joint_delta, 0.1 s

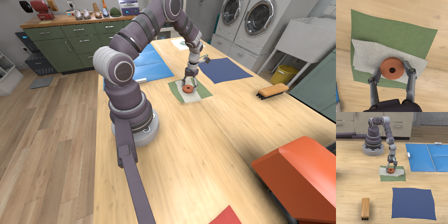R joints -28 57 -9 81 -10 42 2, 288 129 24, 0 0 -100, 47 -88 0, 54. Camera 27 -268 382, 22 60 -77, 94 -35 0

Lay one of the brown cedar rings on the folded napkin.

R501508501497500495499491
